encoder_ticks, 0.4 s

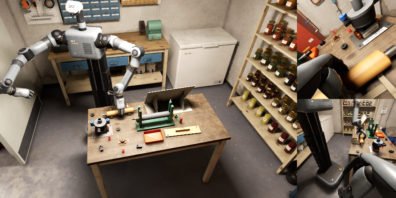R joints 63 52 -58 56 113 -111 -70, 532 -326 279, -50 -23 -83, -22 97 -14, 19, tips 17 22 123, 26 71 125, 6 44 75, -13 40 66. L joints 50 83 -118 114 -4 -41 132, 384 354 46, -14 -5 -99, -91 -39 14, 43, tips 16 -17 123, 26 -76 125, 6 -77 124, -15 -77 121. Torso joints 833. Base. Camera 1564 770 1288, -74 -10 -66, -14 99 1
2762,2638,1390,2690,3336,786,1257,19,17,22,123,26,71,125,6,44,75,-13,40,66,2621,2991,702,3339,2000,1576,3552,43,16,-17,123,26,-76,125,6,-77,124,-15,-77,121,833,0,0,2048

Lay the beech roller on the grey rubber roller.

2757,2639,1389,2691,3335,790,1253,19,17,22,123,26,71,125,6,44,75,-13,40,66,2641,3012,690,3369,2009,1569,3541,28,23,-64,104,24,-48,117,6,-61,120,-14,-69,119,837,0,0,2048
